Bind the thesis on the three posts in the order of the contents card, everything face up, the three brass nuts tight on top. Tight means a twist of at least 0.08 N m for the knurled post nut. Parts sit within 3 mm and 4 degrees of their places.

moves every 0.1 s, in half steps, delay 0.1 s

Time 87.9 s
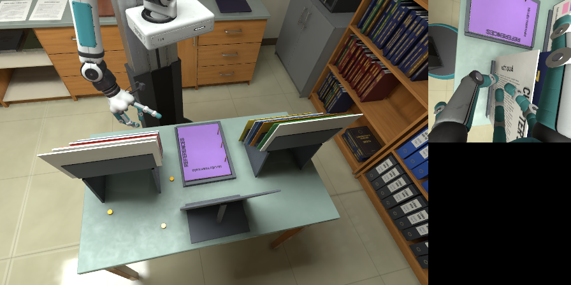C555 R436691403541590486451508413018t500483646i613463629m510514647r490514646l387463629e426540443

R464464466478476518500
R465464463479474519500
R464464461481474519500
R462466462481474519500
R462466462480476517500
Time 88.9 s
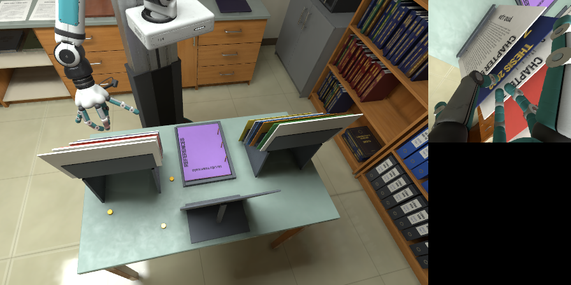C555 R414671380520592465505464407018t500483646i613464629m510514647r490514646l387463629e430531454

R481480481490488509500
R491490490495494504500
hold
hold
hold
hold
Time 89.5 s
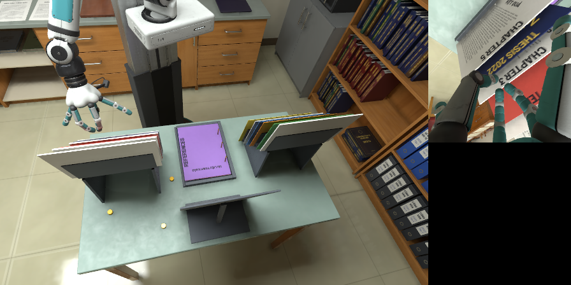C555 R411669377518591462512460409018t500483646i613464629m510514647r490514646l387463629e429531455

hold
hold
R503498501
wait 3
R498516507
R497536511
R497552516501498502500
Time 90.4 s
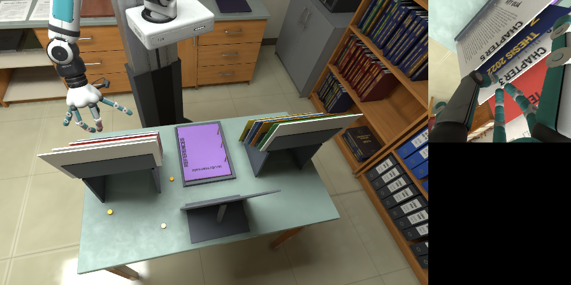C555 R411670378518591462512460409018t500483646i613464629m510514647r490514646l387463629e429531454

R495558516
R496556514
R499548509
R499540509
R499532509
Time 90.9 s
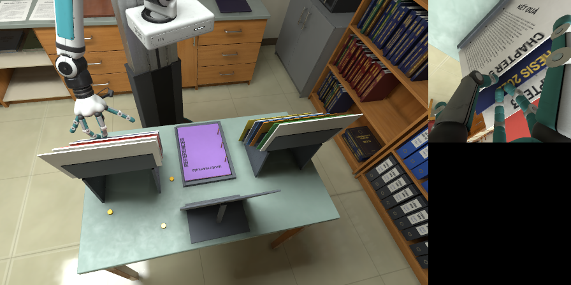C555 R410686381518591463513460409018t500483646i613463629m510514647r490513646l387463629e423540446

R500526506
R500518506
R500510506
hold
hold
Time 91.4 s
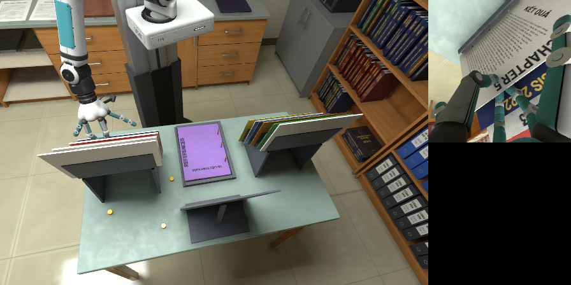C555 R410691382518591463513460409018t500483646i613463629m510514647r490514647l387463629e421542443

Rt500501500m499498500r501499500
Rt500504500m497496500r503496500
Rt500504500m497496500
Rt500504501m496495500r503496500
Rt500504500m496495499r503496499
Rt500505500m496495500r504496500
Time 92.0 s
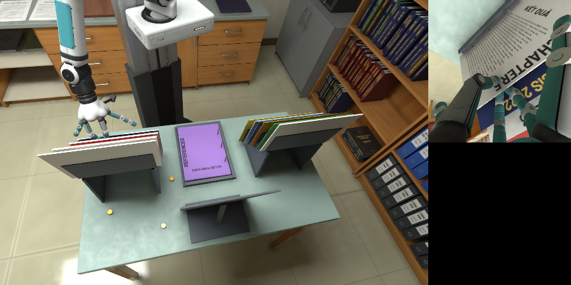C555 R410691382518591463513460409008t500488647i613463629m507509648r493510647l387463629e421542443

Rt500501499m496494501r504495499
Rt500508495i498501502m494493495r505494495l501501501
Rt500517488i496501504m490487487r510488489l504501503
Rt500523484i494502505m486483482r513484485l506502506
Ri494502505l506502505
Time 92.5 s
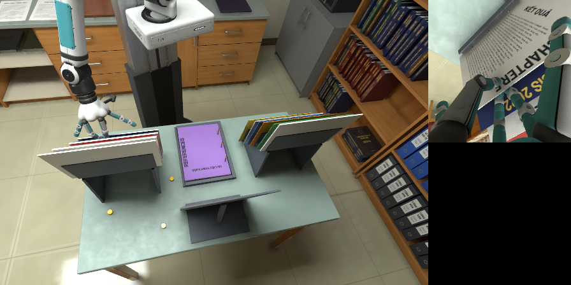C555 R410692382518591463513460409002t500492645i609465632m506507647r494507646l391464632e421543443

Rt500519487i494502505l506502505
Ri494502505r512483486l506502505
Ri494502504l506502504
Ri494502504l506502504
Ri493502504l505502503
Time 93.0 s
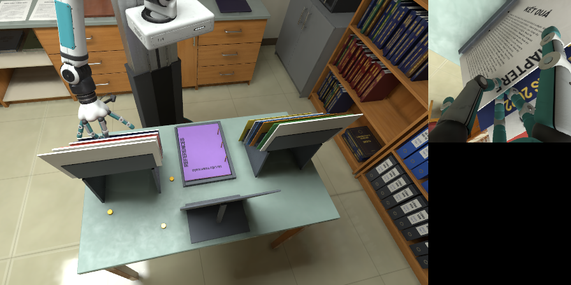C555 R410692382518591463513460409001t500492645i600468639m506507647r494507646l400468640e421543443

Ri493502504l506502503
R500496500i493502504l505502503
Ri494502503l505502503
Ri495502502l505502503
hold
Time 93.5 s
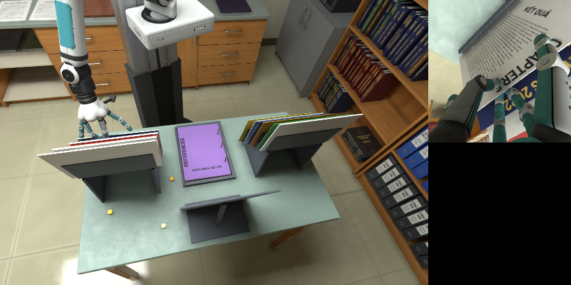C555 R410691382518591463513460409001t500492645i590471644m506507647r494507646l408470644e421543443

hold
R503476497504500501500
R505456490513498502500
R511436488516498503500
R515424489516498503500
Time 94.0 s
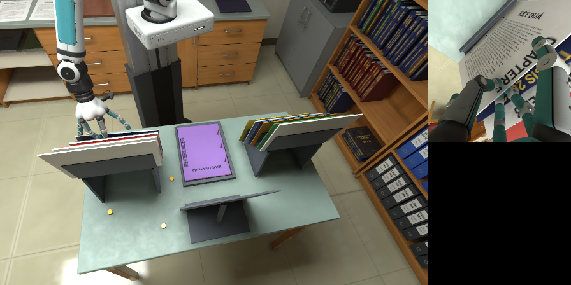C555 R411684380517594470514468406001t500492645i589471645m506507647r495507646l410471645e426538446

R522414491516498503500
R534408493
R540410502504500499500
R539426517503502497500
R535450535509504495500
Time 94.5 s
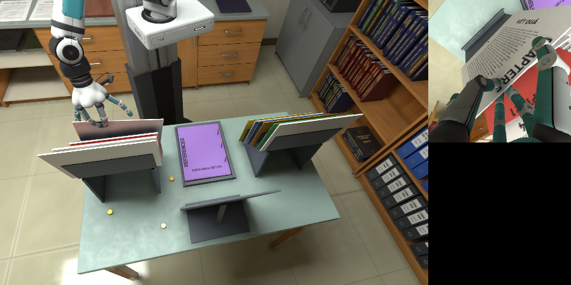C555 R419662380516596478515475404001t500492645i589471645m506506647r495507645l410471645e436527458

R529476558515510493500
R528496567520516491500m485485485
R535512562525520492500
R539522550527524491500
R540526539529526491500t501519487m485486486r512486488
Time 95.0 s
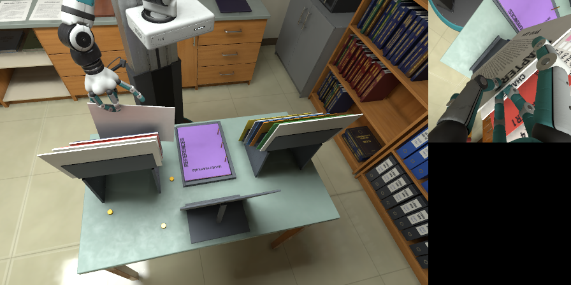C555 R428662395520598493498493400000t500492645i589471645m506505646r495506645l410471645e440524463

R538528534529526491500
R537528530527526493500
R536528528527526491500
R535528524526526489500
R535528522525526488500
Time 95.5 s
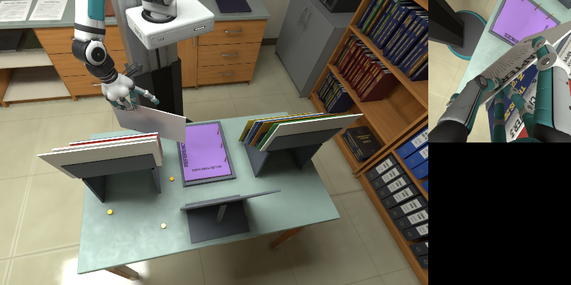C555 R439670403528595512474520405000t500491646i589471645m506505646r495505645l410471645e440528454

R532528521525526486500t501520486r511487489
R530528522522526484500
R530530520522526482500
R527530519521526481500
R527530519520526479500t501520486m485487487r511487488
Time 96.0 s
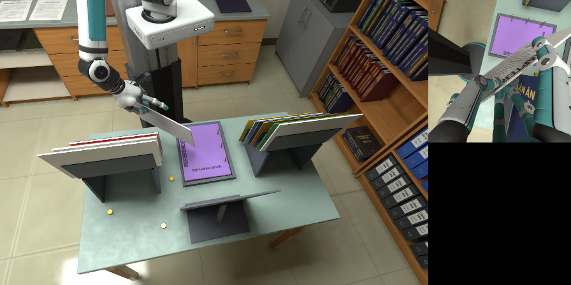C555 R448678409546586523457544421000t500491646i589471645m506505646r495505645l410471645e436537444

R527530519518526477500
R525530517516526478500
R522530516515526476500t501521485
R522530516515526474500t501521485m487485486
R522530516512526473500t501521485
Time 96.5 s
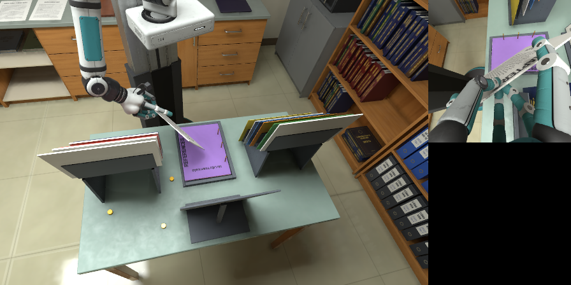C555 R455686412568570522452565441000t500491646i589471645m505506646r495505644l410471645e427548435

R522530516510526474500t501521485
R520532515510526474500t501521485
R520532515510526474500t501521485
R521532514510526474500t501521485
R521530514510526474500t501521485
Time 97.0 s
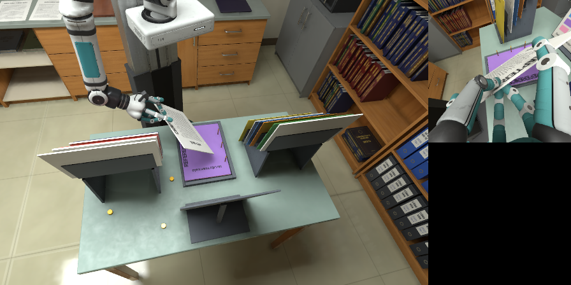C555 R462695415586550509457581460000t500491646i589471645m505505646r495505644l410471645e417564428

R521530512512526473500t501521485
R519532513513526475500t501521485
R519532513513526475500t501521485
R521530512513526475500t501521485
R518528511514522479500t501521485
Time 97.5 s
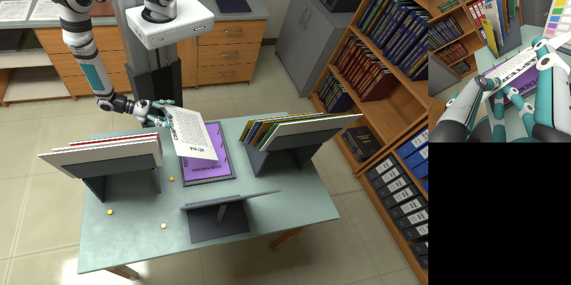C555 R467703417596528491471593480000t500491646i589471645m505505646r495505644l410471645e408584425

R514522510511518484500t501521485
R511512507506512487500t501521485
R506504504t501521485
Rt501521485
Rt501521485
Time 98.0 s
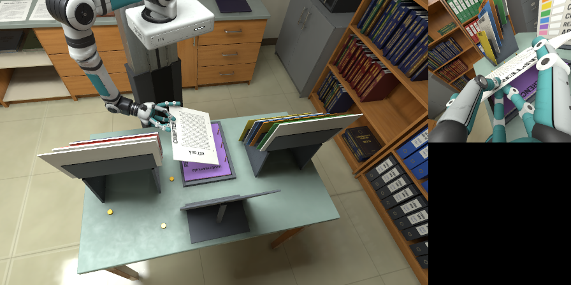C555 R470706418597520484478597488000t500491646i589471645m506505646r495505644l410471645e406592424

Rt501521485
R506498498t501521485
R518500492497498499500t501521485
R533502485497498497500t501521485
R541502483499496496500t501521485
R541502483t501521485
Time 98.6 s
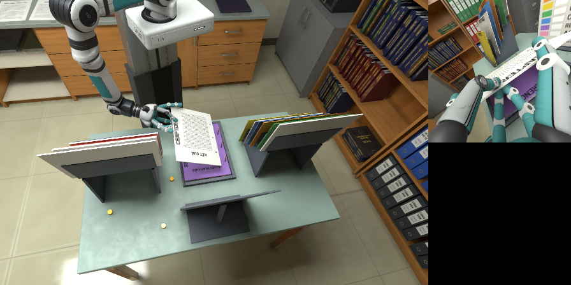C555 R474707416597519485479597486000t500491646i589471645m506505646r495505644l410471645e412593420

R537504484497498499500t501521485
R528502489497498499500t501521485
R513498496t501521485
Rt501521485
R499498503t501521485
